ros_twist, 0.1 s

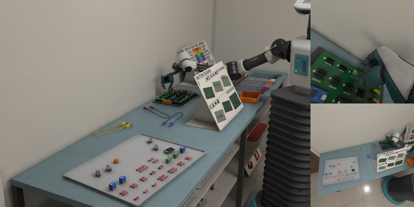R 473 -685 66, 3 -2 -100, 49 -87 3, 6, tips 15 32 124, 16 62 125, 7 44 65, -10 41 58, -22 41 53. Base. Camera 1733 1232 722, -49 -81 -31, -85 52 0

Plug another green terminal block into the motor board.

twist: {linear: {x: -0.011, y: 0.003, z: 0.201}, angular: {x: 0.00, y: 0.00, z: 0.00}}
gripper: {position: 0.008}
thumb: {thumb_x: 0.000, thumb_y: 0.000, thumb_z: 0.000}
index: {index_x: 0.000, index_y: 0.000, index_z: 0.000}
middle: {middle_x: 0.000, middle_y: 0.003, middle_z: -0.012}
ring: {ring_x: 0.000, ring_y: 0.000, ring_z: 0.000}
little: {little_x: -0.009, little_y: 0.001, little_z: -0.017}
cmd_vel: {linear: {x: 0.000, y: 0.000}, angular: {z: 0.00}}
